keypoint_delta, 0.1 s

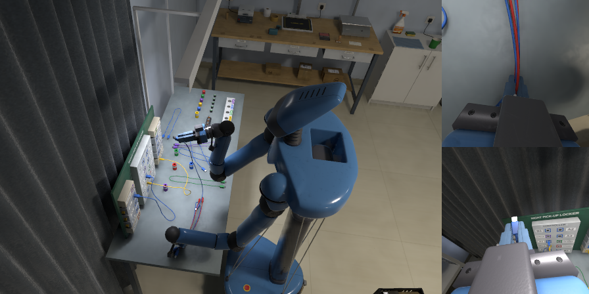R -140 1076 1117, -97 20 -15, -12 15 98, 15. L -129 1669 892, 19 94 28, 83 0 -55, 6. Base. Camera 1686, 3 71 70, 100 -5 0

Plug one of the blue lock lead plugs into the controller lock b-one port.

R504479507516487460510481428 L500500500495500504505500497 B500500500
